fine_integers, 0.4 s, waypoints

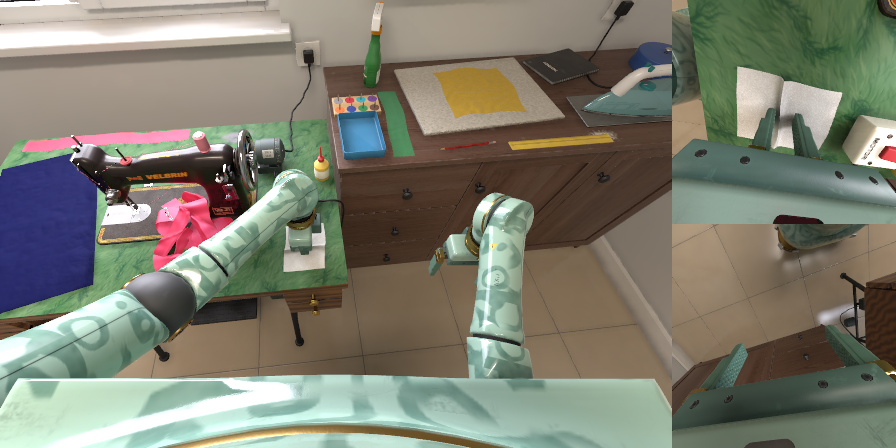R 385 -277 803, 0 0 -100, 0 100 0, 110. L 465 78 773, 0 1 -100, 100 6 0, 25. Base. Head 0 58. Camera 111 0 1435, 53 0 -85, 0 -100 0
38504,-27749,80290,8,-31409,-11,11000,46464,7836,77312,-21517,-22864,-108,2471,0,0,0,8,10121

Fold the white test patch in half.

38527,-27743,80287,7,-31409,-7,11000,46490,7937,76971,-21522,-22856,-89,1788,0,1,1,-3,10099
